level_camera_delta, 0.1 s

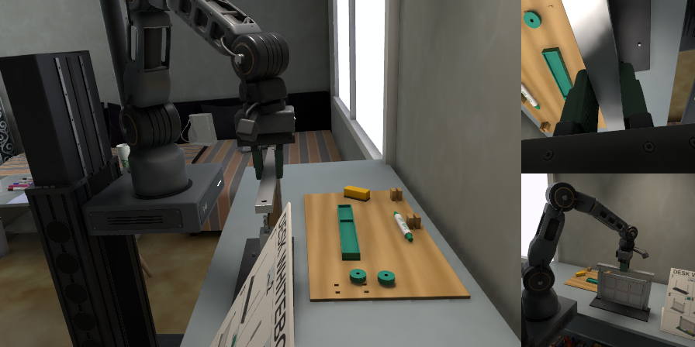R -3 215 638, 0 100 0, -100 0 8, 23. Base. Camera 446, -3 33 94, 100 9 0

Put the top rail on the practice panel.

R499514500500500500477 B500500500
